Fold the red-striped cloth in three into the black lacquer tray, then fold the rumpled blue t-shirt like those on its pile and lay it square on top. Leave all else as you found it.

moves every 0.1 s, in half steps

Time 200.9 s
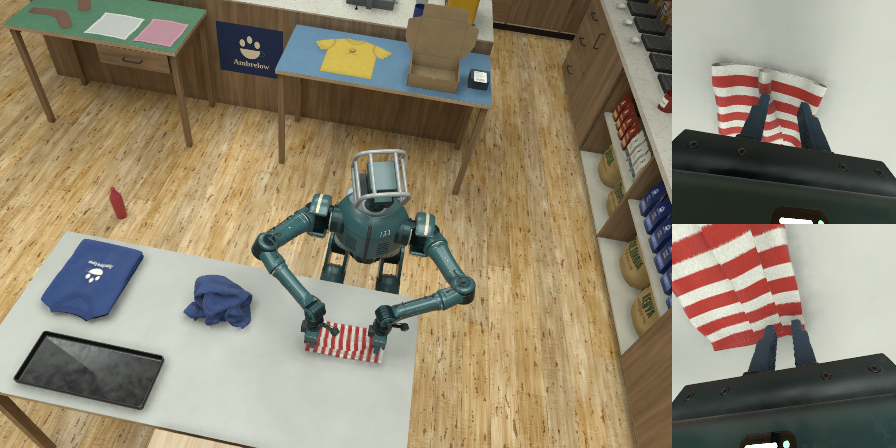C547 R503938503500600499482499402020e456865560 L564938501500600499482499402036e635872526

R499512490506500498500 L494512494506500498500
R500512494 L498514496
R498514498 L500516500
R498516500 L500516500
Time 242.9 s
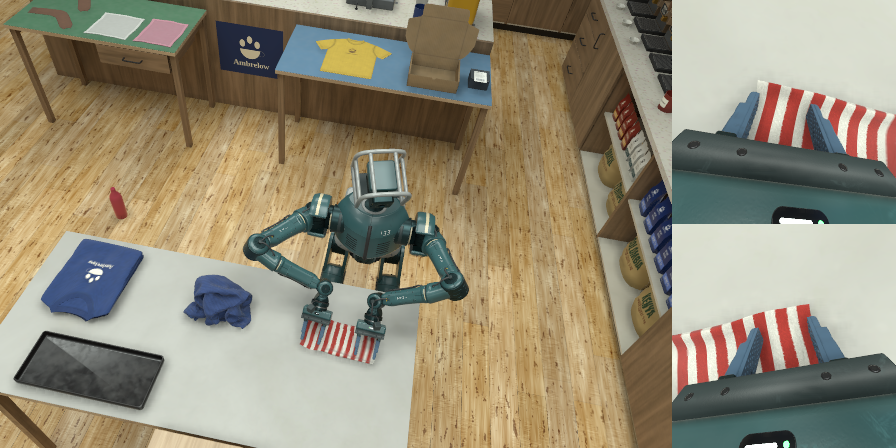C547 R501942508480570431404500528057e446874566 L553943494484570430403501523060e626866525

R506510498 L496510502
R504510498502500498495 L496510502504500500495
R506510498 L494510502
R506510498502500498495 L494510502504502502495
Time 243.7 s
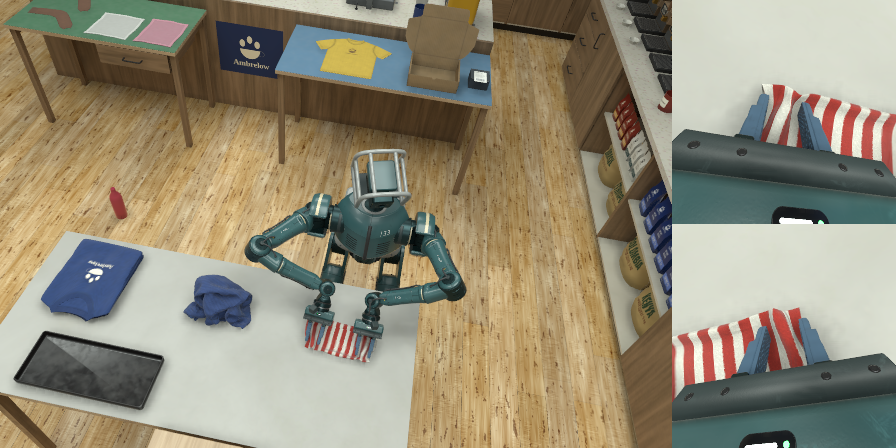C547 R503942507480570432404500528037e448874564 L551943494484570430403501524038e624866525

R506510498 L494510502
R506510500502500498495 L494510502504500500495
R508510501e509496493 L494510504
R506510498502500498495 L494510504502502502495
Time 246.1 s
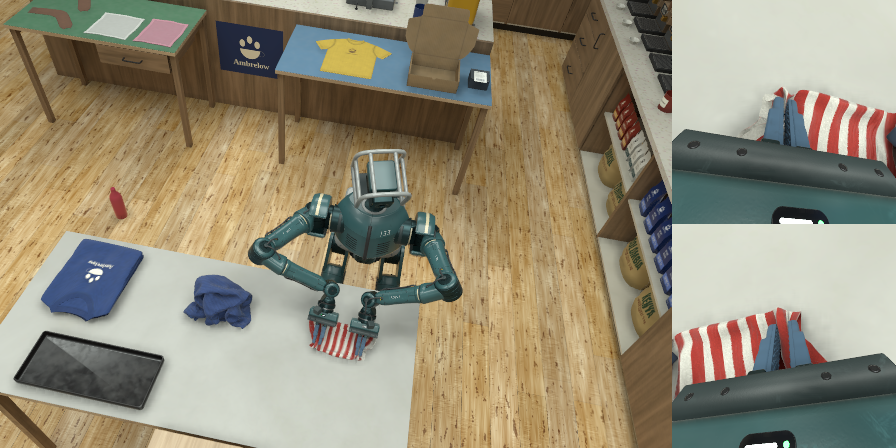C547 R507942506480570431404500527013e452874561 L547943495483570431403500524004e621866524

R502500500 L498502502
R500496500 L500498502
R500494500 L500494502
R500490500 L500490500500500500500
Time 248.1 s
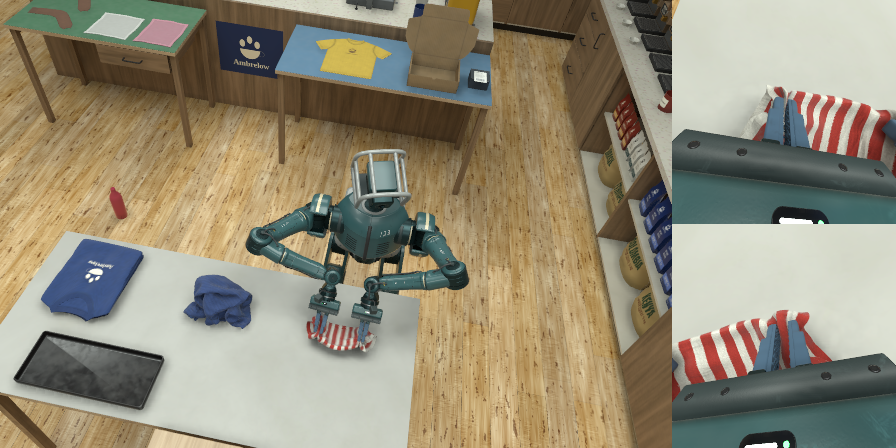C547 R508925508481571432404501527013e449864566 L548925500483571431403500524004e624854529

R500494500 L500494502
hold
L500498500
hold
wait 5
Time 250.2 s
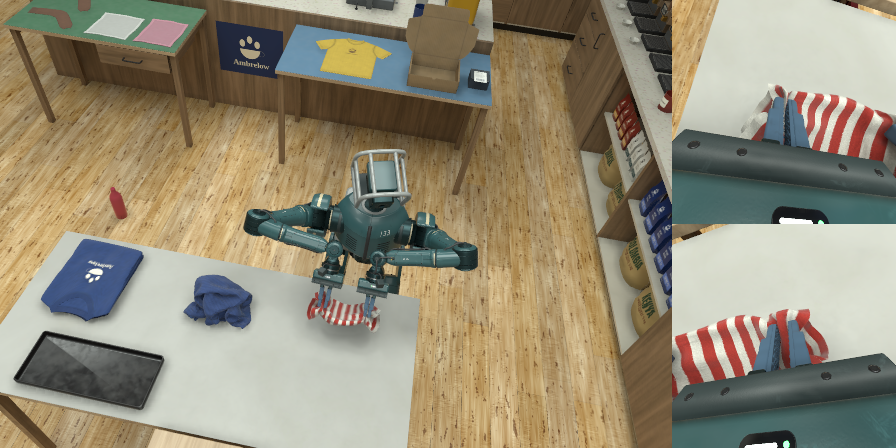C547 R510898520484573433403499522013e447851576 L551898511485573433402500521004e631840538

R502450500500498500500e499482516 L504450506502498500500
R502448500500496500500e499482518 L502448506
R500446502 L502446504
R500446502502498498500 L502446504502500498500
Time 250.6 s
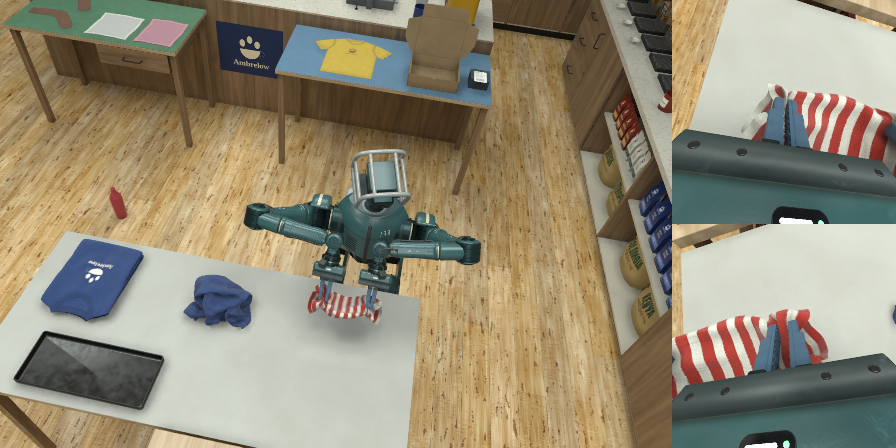C547 R510888520486573433402499521013e447847580 L551888512486573433402500520004e633836542

R502448500 L502448504502498498500
R500452500502498500500 L502454504
R500458500 L502460502
R500466500500498500500 L502466502e503486512
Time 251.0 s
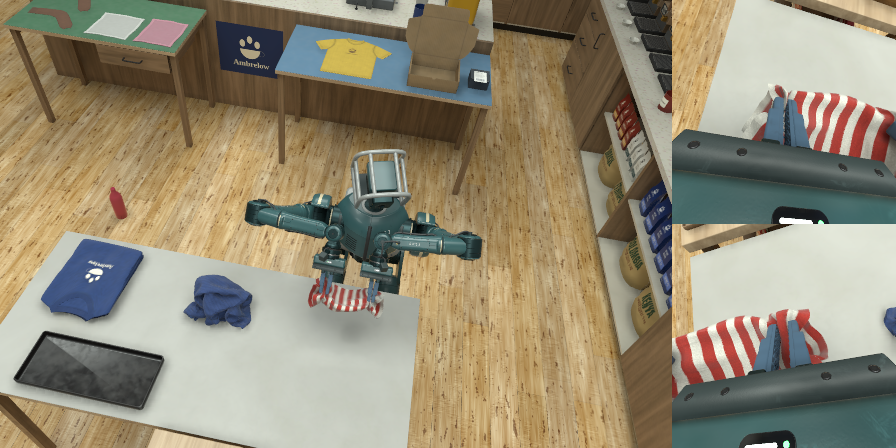C547 R510876520487574434402500519013e447844582 L552876512487574434402500519004e634833545

R500476500 L500476502
R500486500 L500484500502498500500
R500494498
L500498500500500500500
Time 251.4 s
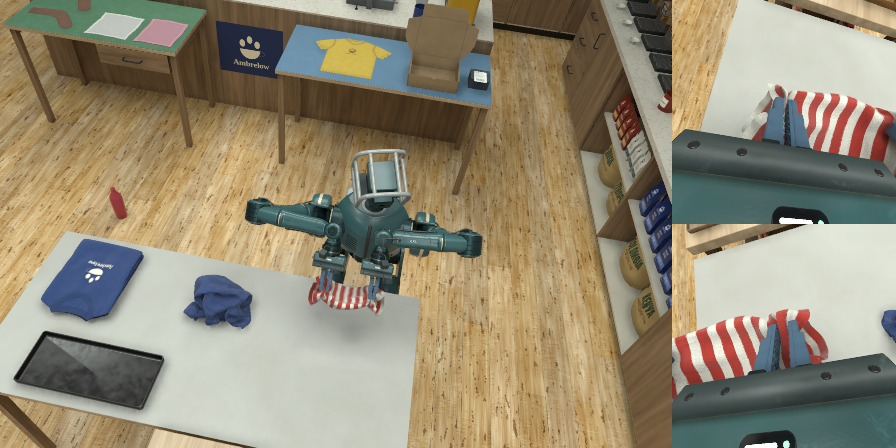C547 R510874520487574434402500519013e448843582 L552873512488575435402500518004e634832546

hold
hold
R502500500
hold
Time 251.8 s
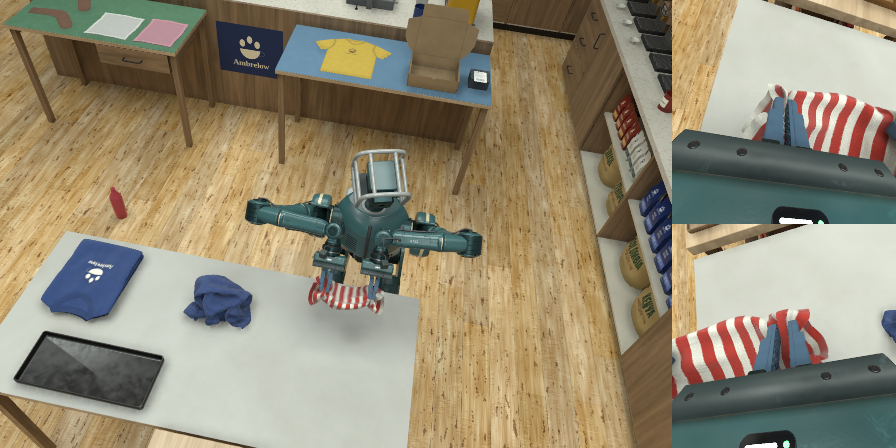C547 R511874520487574434402500519013e448843582 L552873513488574434402500519004e634832546

hold
hold
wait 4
B500499500
B500497500
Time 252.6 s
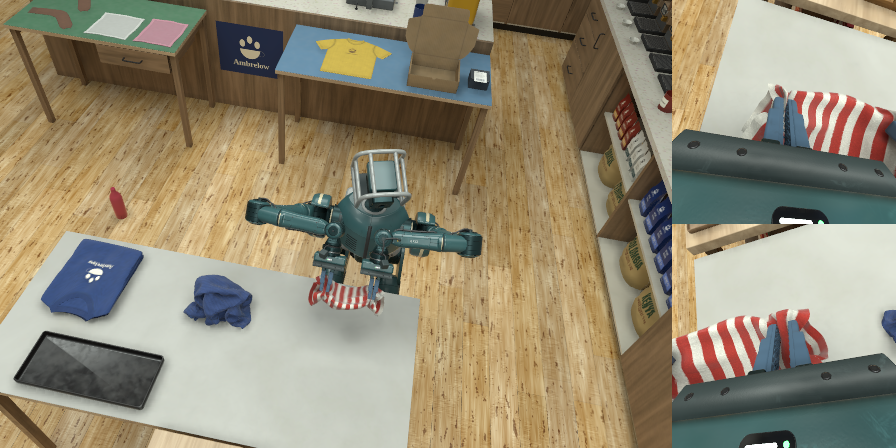C547 R511873520487574434402500519013e448842582 L552874513488574434402500519004e634832546

B500495500
B500492500
B500490500
B500488500
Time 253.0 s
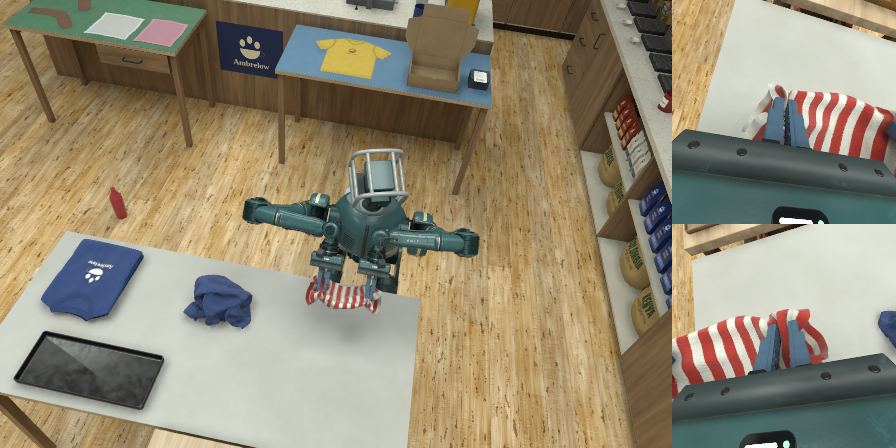C547 R507873521487574434402500519013e445842583 L548874513488574434402500519004e631832547

B499486500
B499484500
B500482500
B500480500
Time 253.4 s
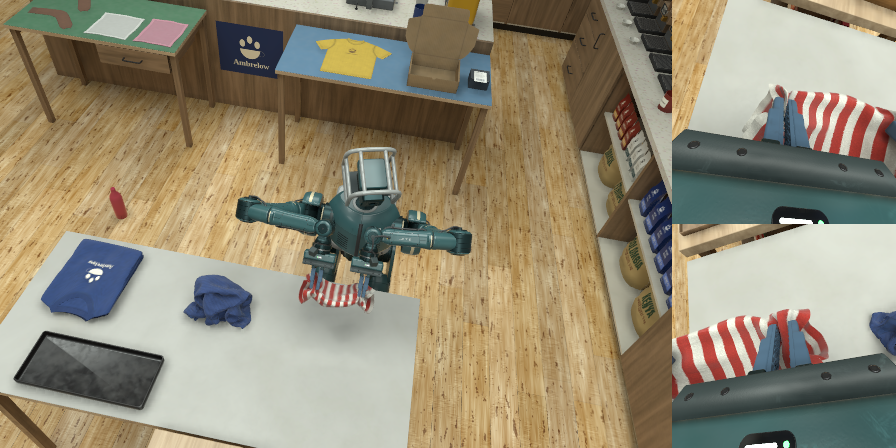C547 R502873522487574434402500519013e438842584 L543873515488574434402500519004e624832548

R498500500 B500478500
B499476500
B499474500
B499472500
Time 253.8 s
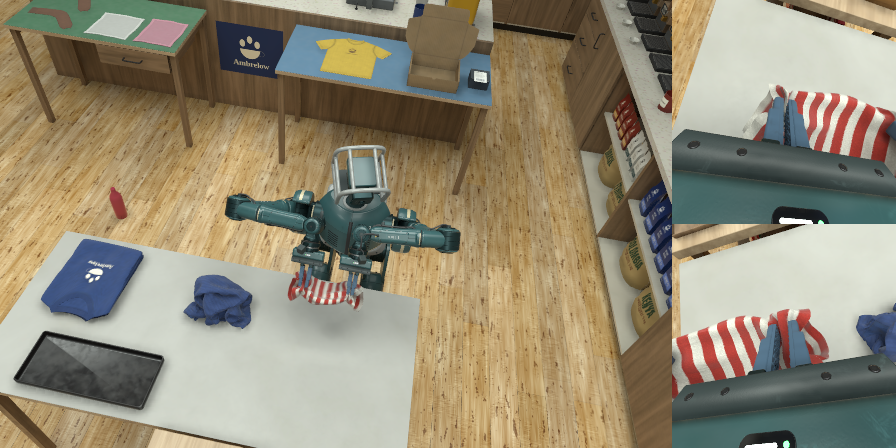C547 R490873524487574434402500519013e428843587 L532874517488574434402500519004e614832550

B500470500
B500469500
B500468500
B499467501
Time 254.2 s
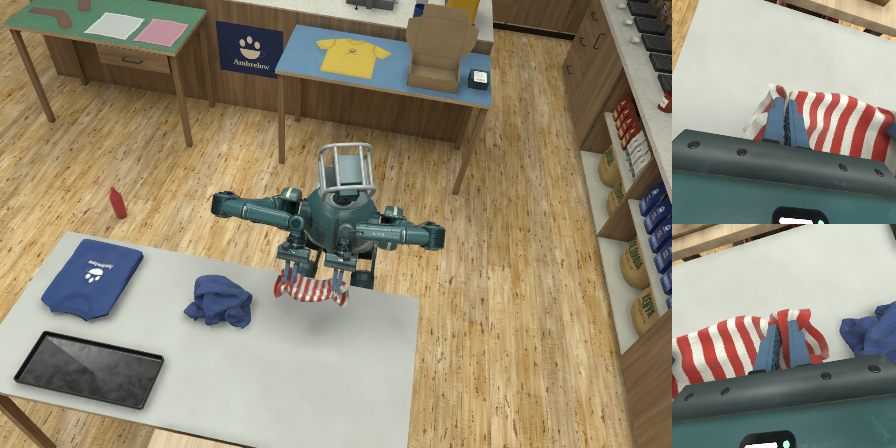C547 R477873527487574434402500519013e414843589 L518874519488574434402500519004e601832553

B499465501
B499464500
B499464500
B499463500
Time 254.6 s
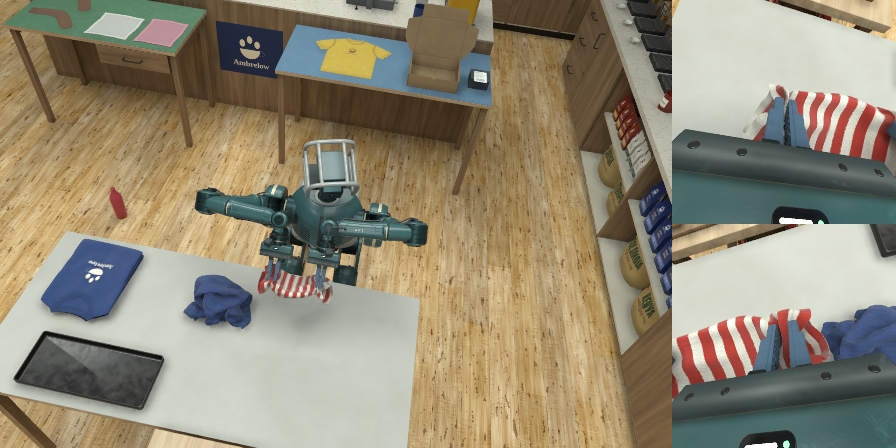C547 R462873530487574434402500519013e399843592 L503874523488574434402500518004e585832556

B499462500
B500461500
B500460500
B499460500
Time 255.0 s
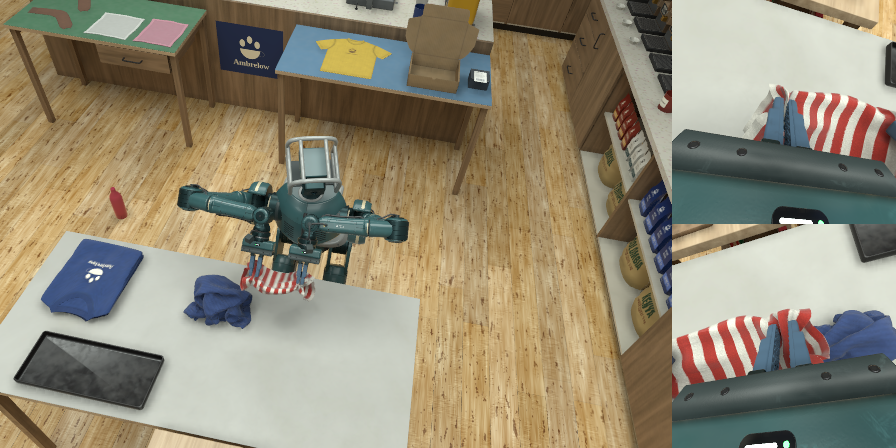C547 R447873533487574434402500518013e382843595 L489873526488574434402500518004e569832559

B499459500
B499460500
B499460500
B499460500
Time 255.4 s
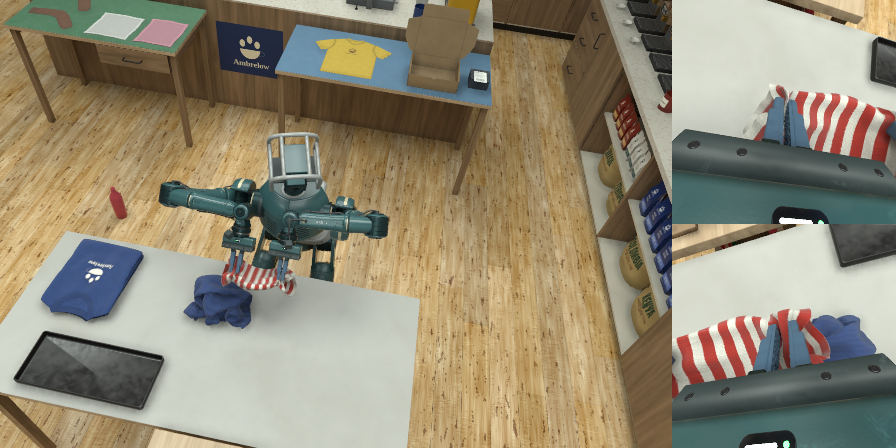C547 R428873537487574434402500519013e365843599 L469874530488574434402500518004e552832563

B499460500
B499461500
B500461501
B500462501
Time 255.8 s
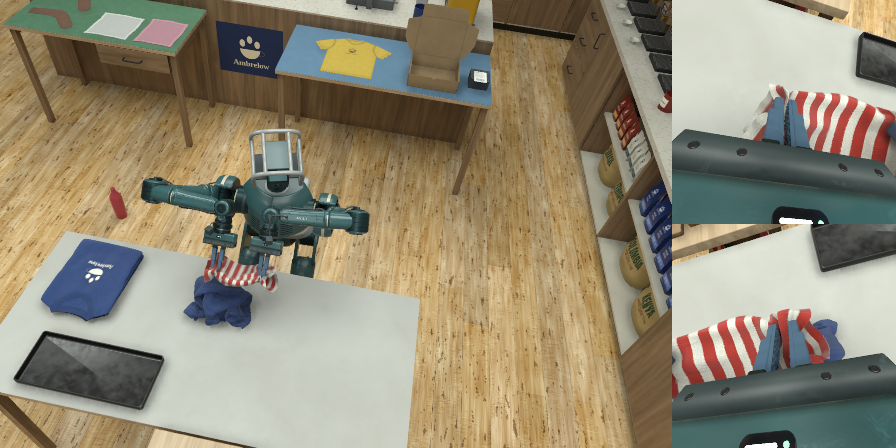C547 R413873540487574434402500518013e348843602 L454874533488574434402500518004e535832567

B499462500
B499463500
B499464500
B499466500
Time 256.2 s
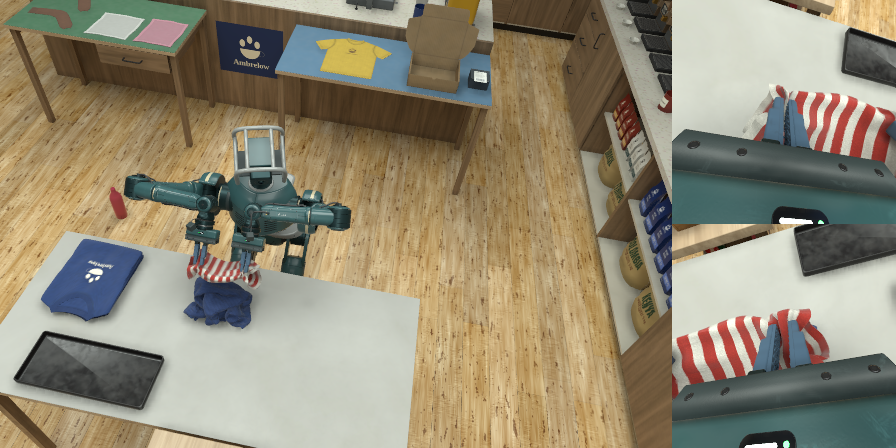C547 R397873543488574434402500518013e332843606 L438873536488574434402500518004e519832570

B499467500
B500468500
B500470500
B499471500
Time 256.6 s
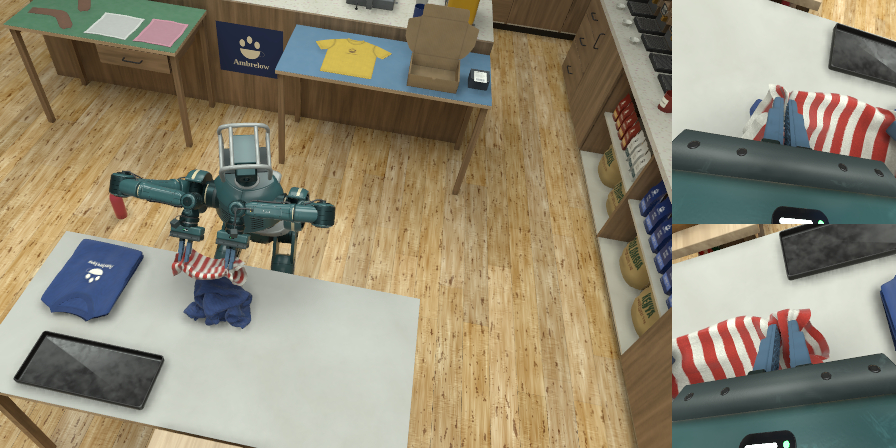C547 R381873546488574434402500518013e318843608 L423874539488574434402500518004e505832573

B499473500
B500474500
B500476500
B499478500
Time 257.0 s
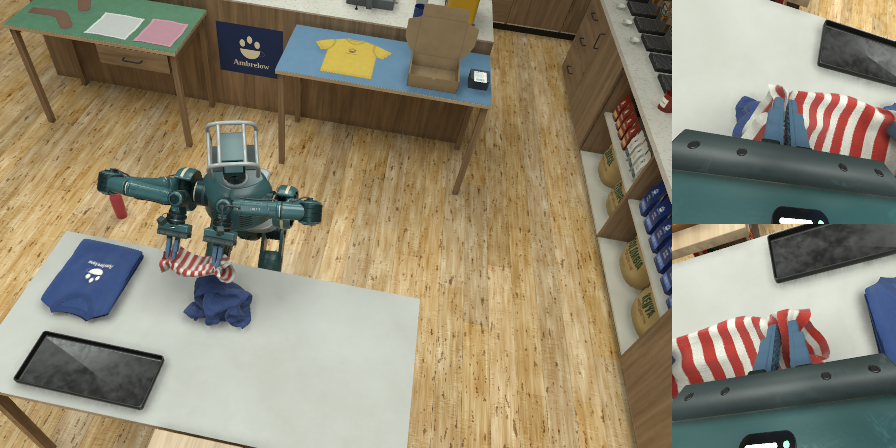C547 R370873549488574434402500518013e307843611 L411874541488574434402500518004e494832575

B499481500
B500483500
B500484500
B500486500
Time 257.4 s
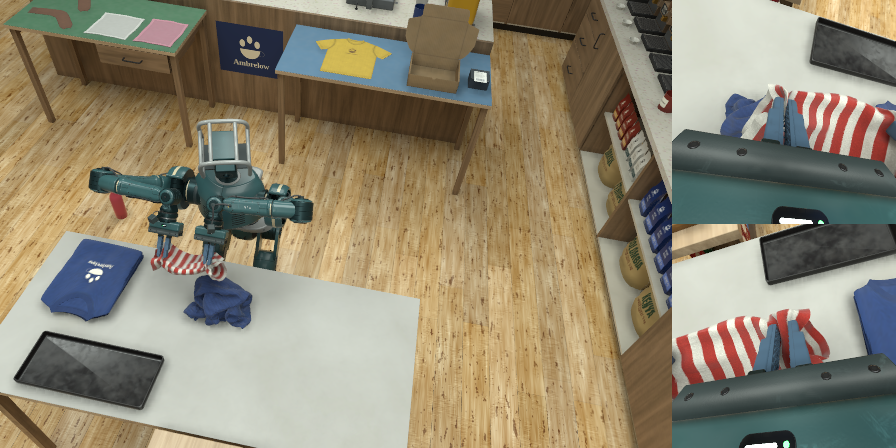C547 R363873550487574434402500518013e300843612 L405874543488574434402500518004e486832576

B500488500
B500491500
B500493500
B500495500
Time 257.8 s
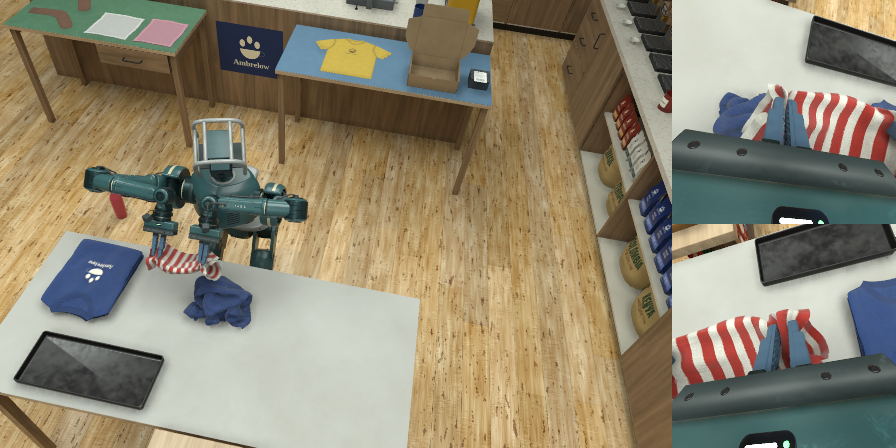C547 R359873551488574434402500518013e295843613 L400874544488574434402500518004e482832577

hold
hold
hold
hold
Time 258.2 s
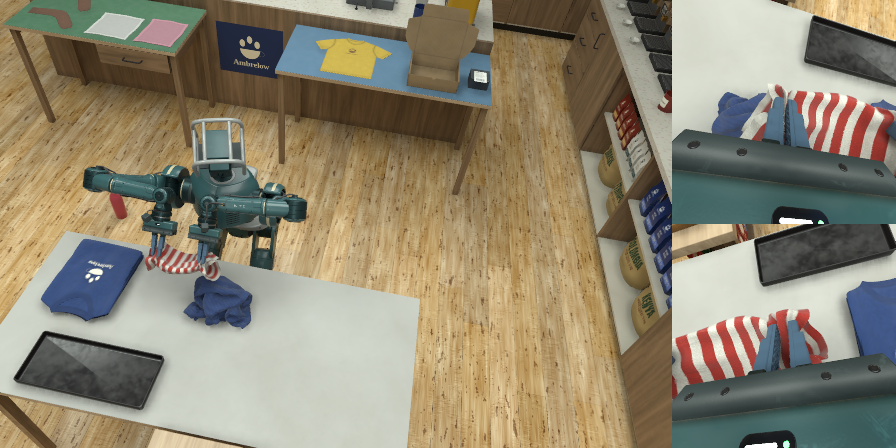C547 R358873551487574434402500518013e295843613 L399874544488574434402500518004e481832577

hold
hold
hold
hold
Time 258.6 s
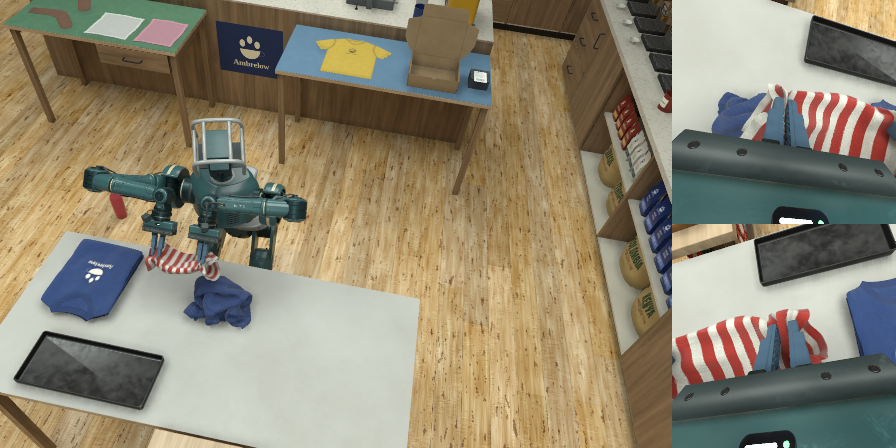C547 R358873551487574434402500518013e295843613 L399874544488574434402500518004e481832577

hold
hold
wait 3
B500498500
B501494500
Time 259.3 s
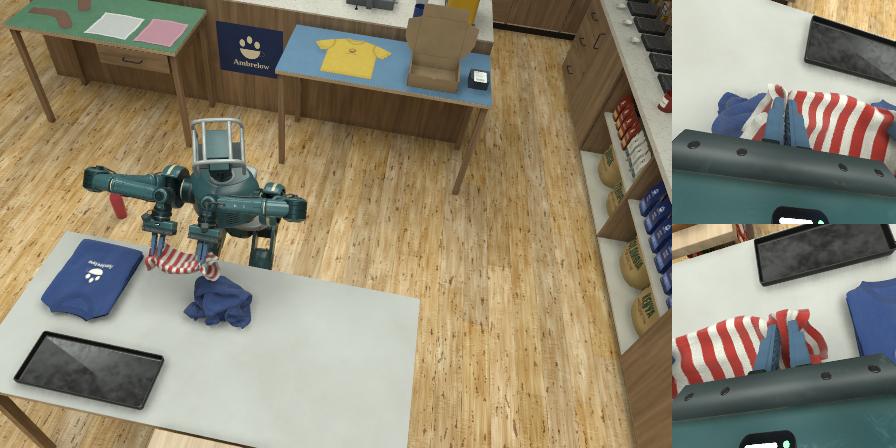C547 R358873551487574434402500518013e294843613 L399874544488574434402500518004e481832577

B501488500
B501483500
B502479500
B503476499
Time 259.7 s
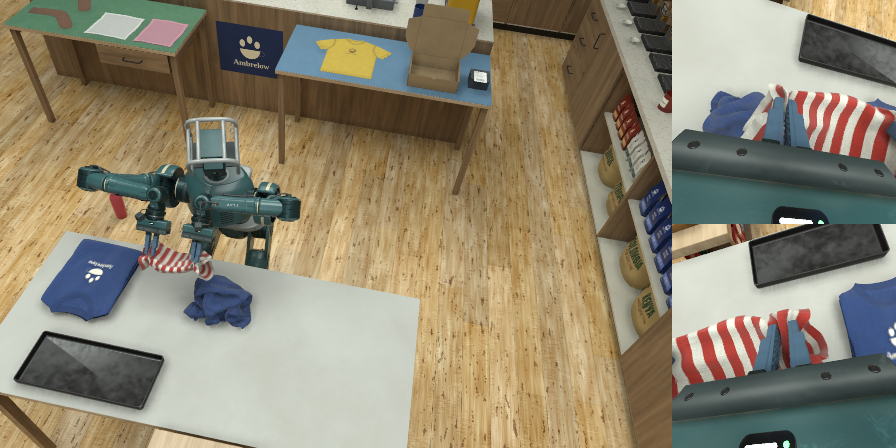C547 R352873552487574434402500518013e288843614 L393873544488574434402500518004e474832578

B503473499
B503470500
B503467500
B503465499
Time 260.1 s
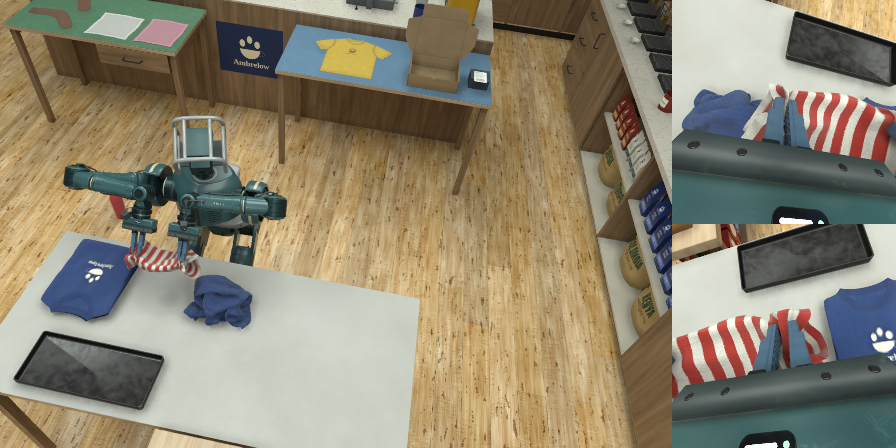C547 R340873553487574434402500518013e275843615 L381873545488574434402500518004e461832579

B503463499
B503463500
B503463500
B504464499
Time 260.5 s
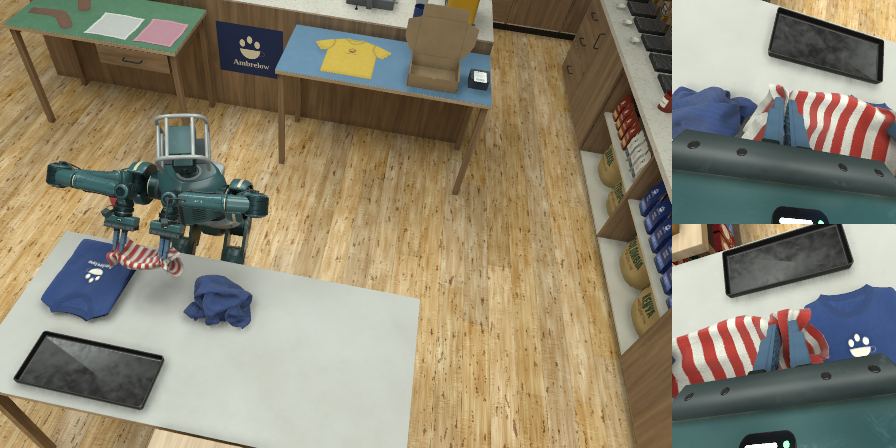C547 R323873554487574434402500519013e258843617 L364874547488574434402500519004e445832580

B504465499
B503466500
B503468500
B503472500
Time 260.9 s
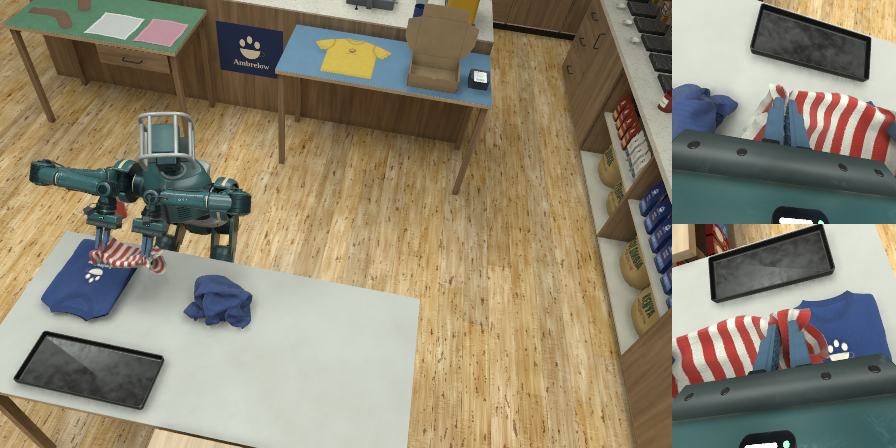C547 R306873556487574434402500519013e243843618 L347873548488574434402500519004e430832581

B502476499
B502479499
B501483500
B501487500
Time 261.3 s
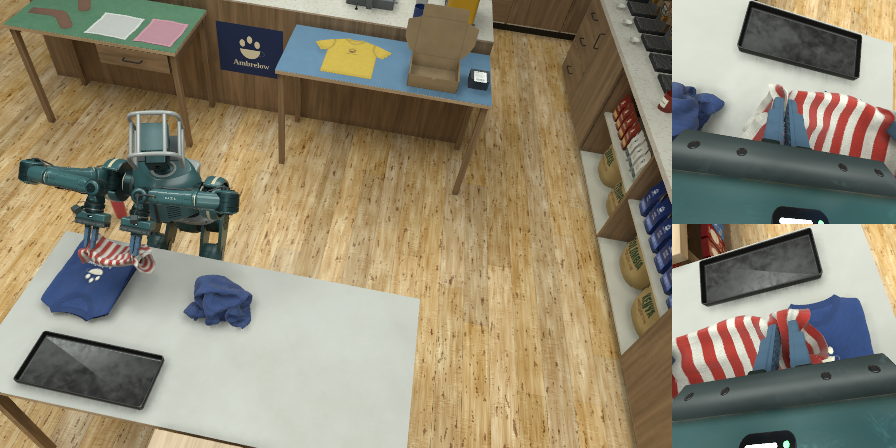C547 R296873557487574434402500519013e234843619 L337874549488574434402500519004e420832582

B501492500
hold
hold
hold
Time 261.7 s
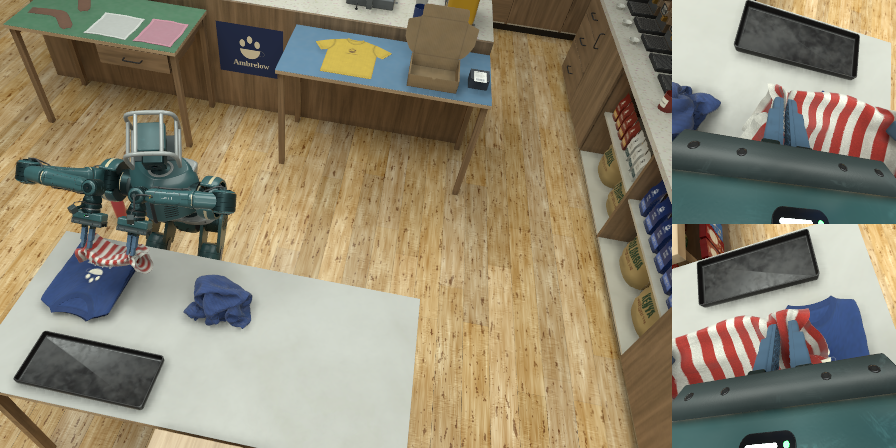C547 R294873557487574434402500519013e232843619 L335874549488574434402500519004e418832582

hold
hold
hold
R500502494 L500502494
R499502488 L499502488
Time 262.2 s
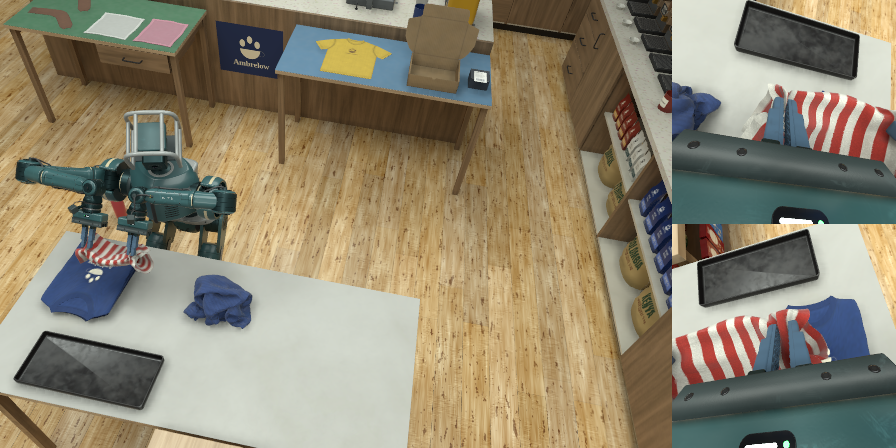C547 R295874557487574434402500519013e232843619 L336874549487574434402500519004e418832582

R498506478498500500500 L498504478498500500500
R498508470496500500500 L498508470496500500500
R497510460496500502500 L497510460496500502500
R496512452496500502500 L496510452496500502500
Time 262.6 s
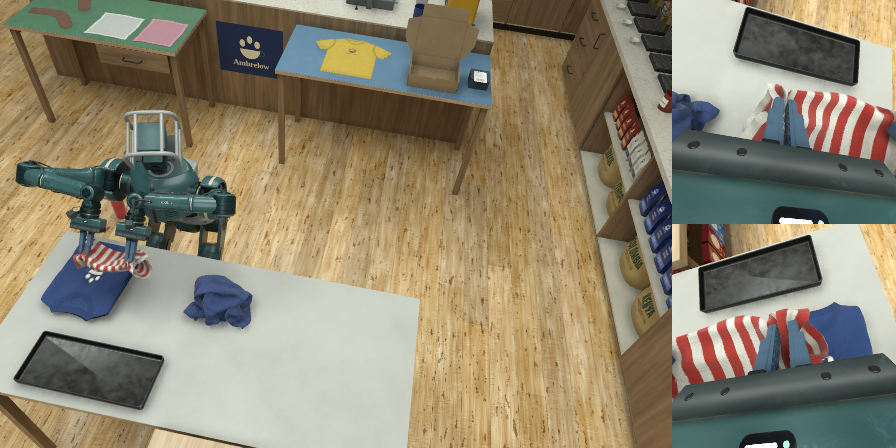C547 R294875550487573433402500519013e233844616 L335875543487573433402500519004e418834580

R494514445494500500500 L496512446494500502500
R495514441494500502500 L495514439494500502500
R495516437494500502500 L495516437494500502500e493514485
R495516433494498502500 L495516435494498502500e491512487
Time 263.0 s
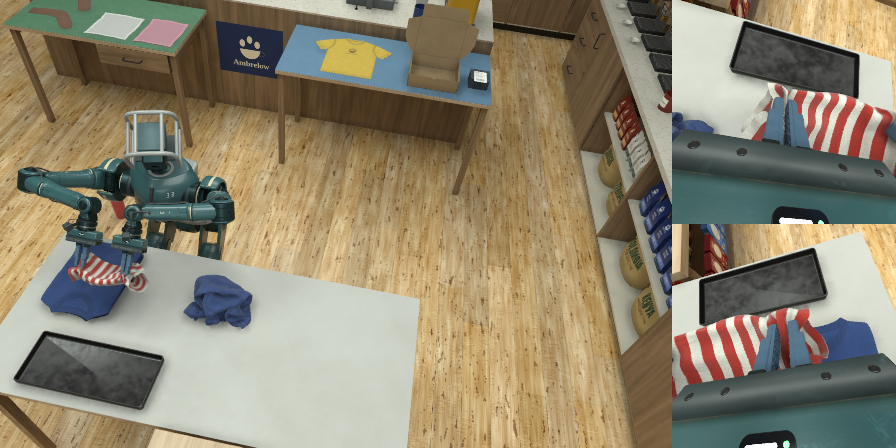C547 R293878537486570430402500519013e235847611 L334878530487570430402500519004e417838577

R495516435494498502500 L493516435494500502500e489518485
R493518435494500500500 L493518433494500502500e489520483
R495518437492500499500 L495518435494500502500
R493518439492500501500e514510479 L495518439494500502500
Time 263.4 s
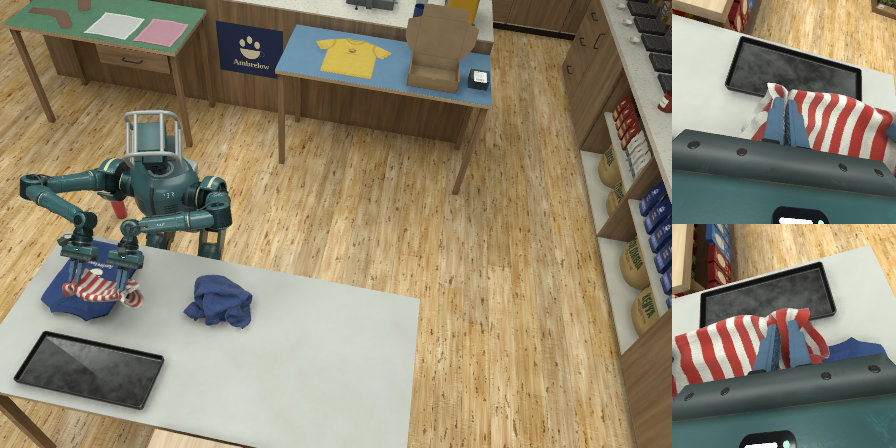C547 R292882525486567427402500519013e238851606 L333882517486567427402500518004e414842573

R494518445494500502500 L494518445494500502500
R494518449496500502500 L494518449494500502500
R494520453496500500500 L494518453
R493522455496500500500 L494522453496500502500
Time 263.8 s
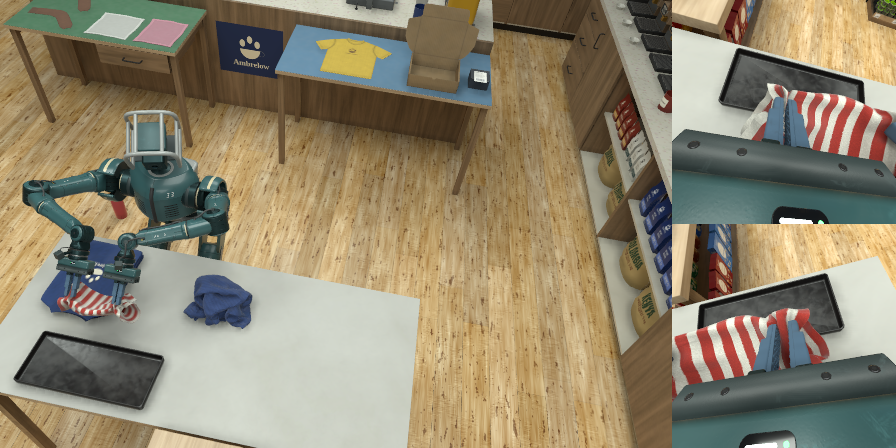C547 R291886513486564425402500519013e241854601 L332886505486564425402500519004e411846569

R493526455496500502500 L496524454
R494528453496500502500 L494528453496500502500
R494528451494498502500 L494530451494500502500
R494530451 L494532451
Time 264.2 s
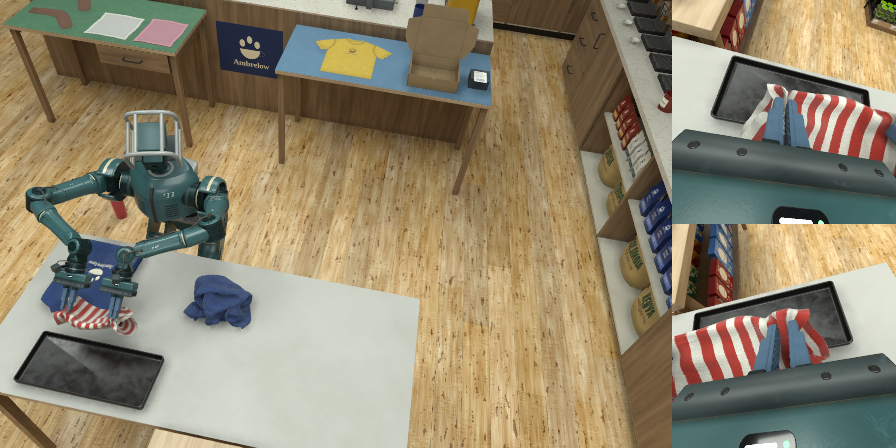C547 R289892503485562423402500519013e244858597 L330892495485562423402500519004e407852566

R492534451496500500500 L494534451496500500500
R492534451494500500500 L492536451494500500500e477522490
R494534453e519522481 L494536453
R493534457496500502500e524518480 L493532455496500502500
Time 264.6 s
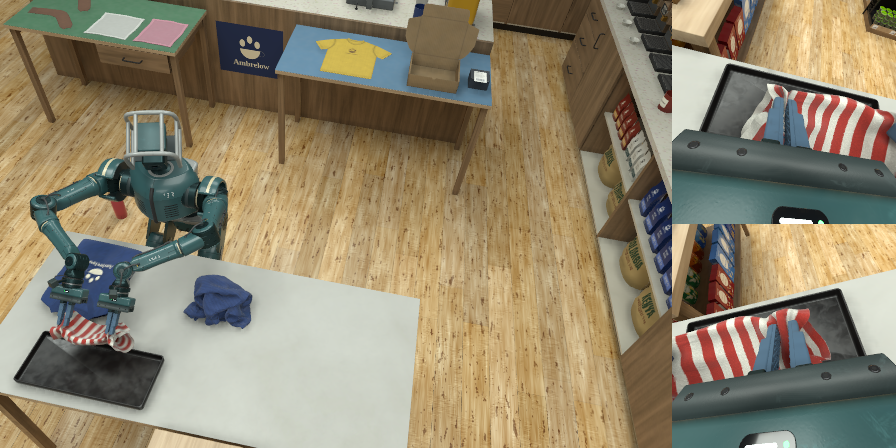C547 R287900490486559421402500518013e248864592 L329900483485559421402501519004e402857563

R493532459496500502500 L495532458
R495532461 L493532461496500502500
R495526465496500500500 L495528465
R496524470 L496526470
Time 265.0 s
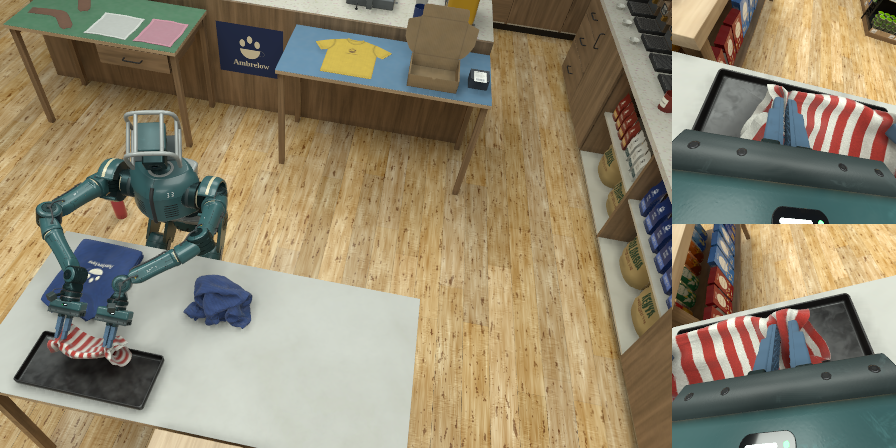C547 R286907482485557419402500518013e252869588 L327907474485557420402500519004e397863561

R496520476 L496522474498500500500
R498516480498500502500 L496518480496500500500
R497510486 L499510486
R499508492 L499508492
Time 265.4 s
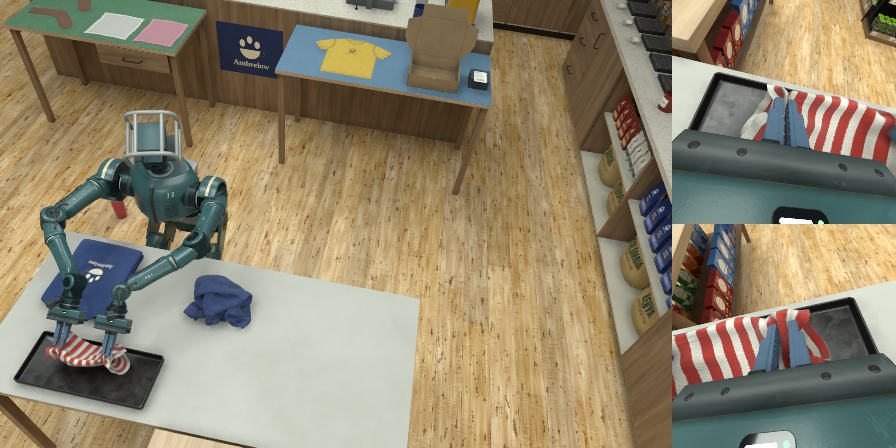C547 R286911477485556419402500518013e256872586 L327911470485556419402501519004e394867560

hold
hold
hold
hold
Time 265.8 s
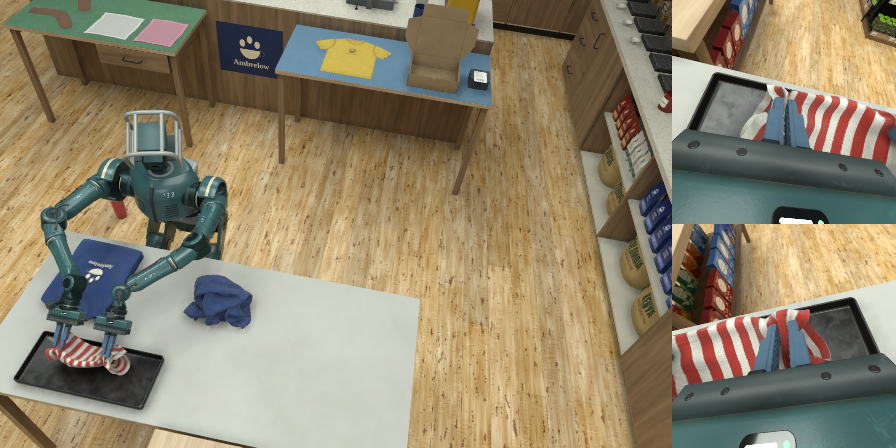C547 R286911477485556419402500518013e256872586 L326912469485556418402501519004e393868560

hold
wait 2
R500502500 L502502502
R500506502 L502506504
R502510506 L502510506
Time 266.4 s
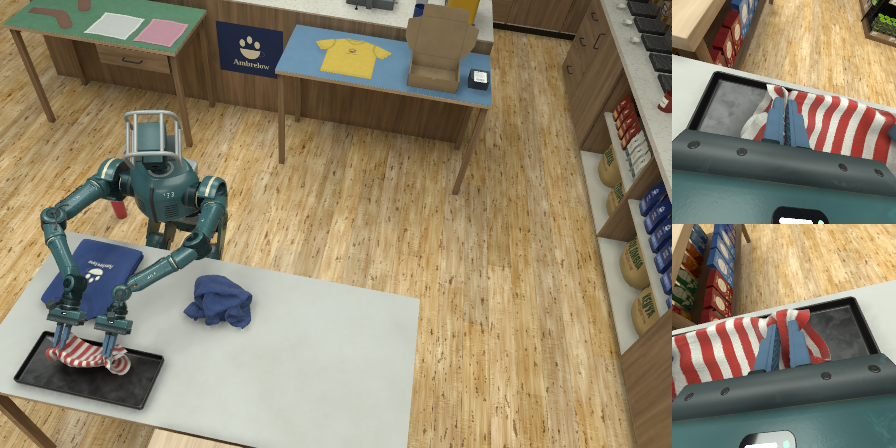C547 R286912477485556419402500518013e256873586 L327912470485556418402500519004e394868560

R501514510 L501514508
R501518512 L503518510500500502500
R503520512 L503520510
R503522510 L503522510
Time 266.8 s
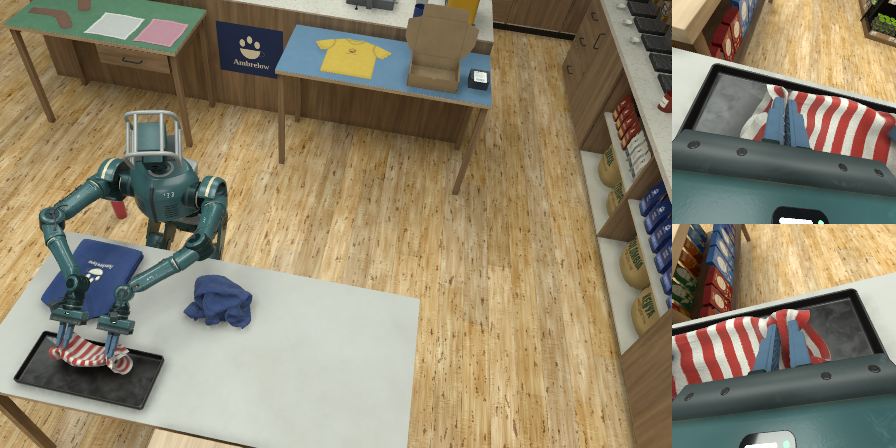C547 R286915480485556418402500518013e254874587 L327916472484556418402500519004e396869560

R501522510 L501522510
R499522508 L501522508
R500518504 L502520504
R502518500 L500518500
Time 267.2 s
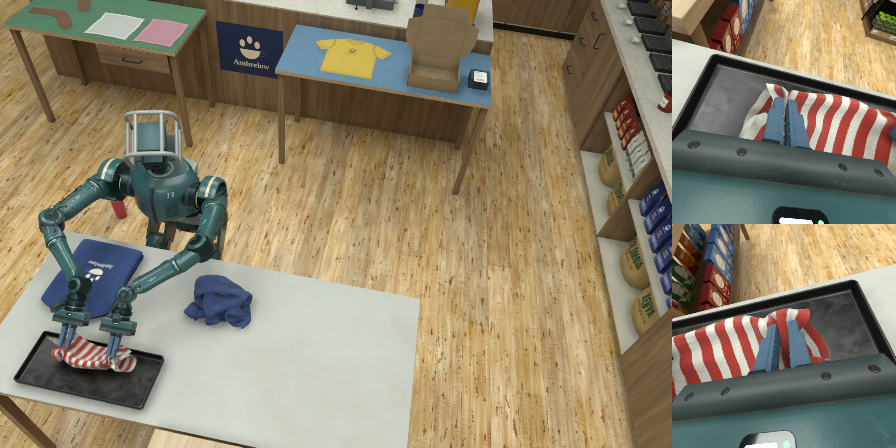C547 R286919481485556419402500518013e253876587 L328920473484556418402500519004e397871559

R500518496 L498518496
R499518492 L499518492
R497516488 L499518488
R497516484 L497516484500498500500
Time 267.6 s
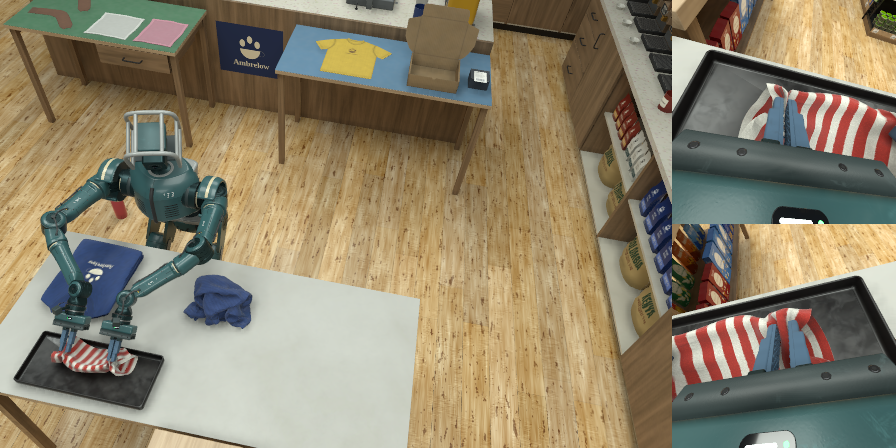C547 R286924479485556419402500518013e254878586 L327925471484556418402500519004e395873559

R497518484 L497516484
R499518484498500498500 L497518484
R497514484 L497516484
R497514486 L497516486
